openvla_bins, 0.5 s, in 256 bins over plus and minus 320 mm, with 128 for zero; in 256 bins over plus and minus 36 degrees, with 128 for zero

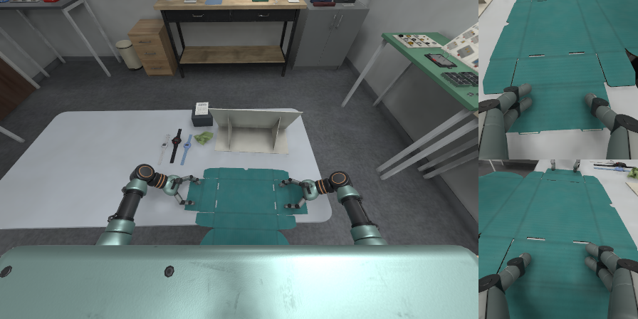R 214 167 748, -79 33 52, -6 -88 46, 81, tips 0 -50 145, 12 48 147, -12 48 147. L -211 156 756, 70 40 58, -12 88 -47, 79, tips 0 49 146, 12 -47 147, -12 -48 147. Base. Head 0 57. Camera 741, 0 -54 -84

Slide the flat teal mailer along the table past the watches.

104 127 128 129 128 127 161 128 129 128 128 128 128 128 128 128 104 129 127 129 127 126 168 128 128 128 128 128 128 128 128 128 128 128 128 128 128
